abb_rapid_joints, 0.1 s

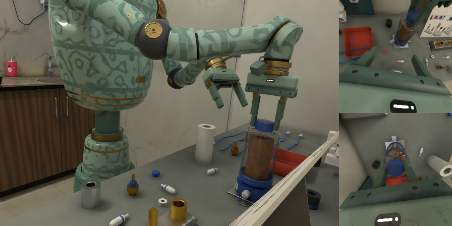R joints 59 -3 -30 49 68 -127 -12, 577 -102 1000, 0 -1 -100, -99 15 0, 44. L joints 23 10 -38 113 43 -95 -139, 470 19 1017, 57 -37 -74, -55 -84 0, 95. Torso joints 448. Base. Camera 597 -728 1144, -40 89 -23, 90 43 8
T_ROB_R: MoveAbsJ [59.5,-2.9,-30.5,49.0,68.5,-126.9,-11.5], vmax, fine, tool0;
T_ROB_R: g_MoveTo 44.2;
T_ROB_L: MoveAbsJ [23.1,10.4,-38.3,112.9,42.8,-94.8,-139.0], vmax, fine, tool0;
T_ROB_L: g_MoveTo 95.0;
Set_torso [448.4];
Set_base [0.0,0.0,0.0];

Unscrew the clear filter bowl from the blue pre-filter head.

T_ROB_R: MoveAbsJ [60.9,-2.1,-32.9,48.1,71.4,-126.2,-38.6], vmax, fine, tool0;
T_ROB_R: g_MoveTo 34.3;
T_ROB_L: MoveAbsJ [23.1,10.4,-38.3,112.8,42.8,-94.7,-139.0], vmax, fine, tool0;
